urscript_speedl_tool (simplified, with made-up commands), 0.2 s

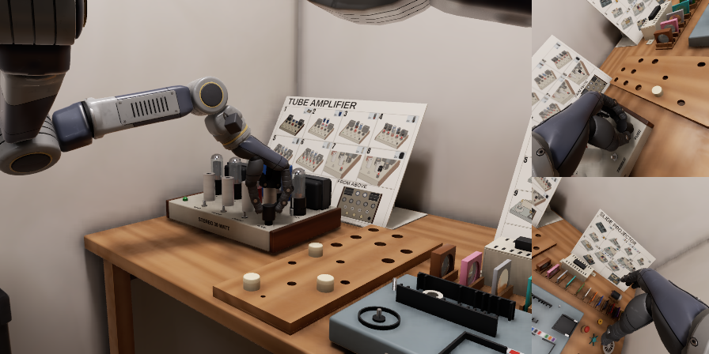R 402 10 485, 0 100 0, 69 0 73, 96, tips 15 -12 123, 21 106 124, 4 106 125, -13 107 122, -28 104 102. L 6 256 906, 1 100 0, -96 1 -29, 21, tips 15 -28 125, 24 -64 125, 7 -63 126, -10 -40 66, -21 -39 59. Base. Camera 342, 0 22 98, 100 0 0

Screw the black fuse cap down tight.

right: speedl(in_tool([0.000, 0.000, 0.000, 0.00, 0.00, 0.00]), a=5)
right: rq_move(0)
right: set_thumb([0.000, 0.000, 0.000])
right: set_index([0.000, 0.000, 0.000])
right: set_middle([0.000, 0.000, 0.000])
right: set_ring([0.000, 0.000, 0.000])
right: set_little([0.000, 0.000, 0.000])
left: speedl(in_tool([0.000, 0.000, 0.002, -0.03, 0.00, 1.71]), a=5)
left: rq_move(241)
left: set_thumb([-0.002, -0.004, -0.001])
left: set_index([0.000, 0.004, 0.001])
left: set_middle([0.000, 0.000, 0.000])
left: set_ring([0.000, 0.000, 0.000])
left: set_little([0.000, 0.000, 0.000])
set_base([0.000, 0.000, 0.00])
